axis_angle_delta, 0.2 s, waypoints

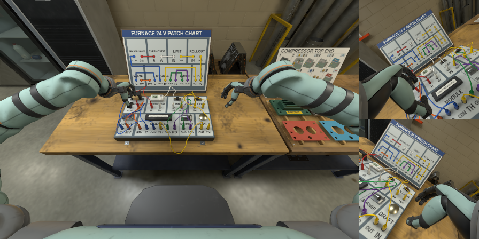R 472 -193 233, 0 26 -96, 100 0 0, 39, tips 12 14 105, 20 65 106, 5 66 105. L 471 187 233, 0 -26 -97, -100 0 0, 25, tips 13 -14 90, 13 -65 91, 5 -36 62. Base. Head 0 49. Camera 112 0 586, 59 0 -80, 0 -100 0

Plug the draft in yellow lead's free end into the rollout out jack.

done
